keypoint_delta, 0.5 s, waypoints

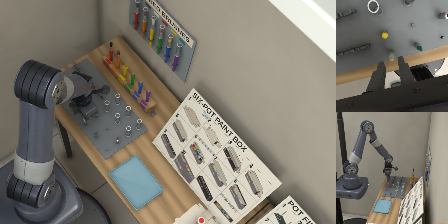R -141 1423 684, 0 100 0, 64 0 -77, 26. Base. Camera 1509, 10 89 45, 99 -11 0

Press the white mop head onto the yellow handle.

R500517501
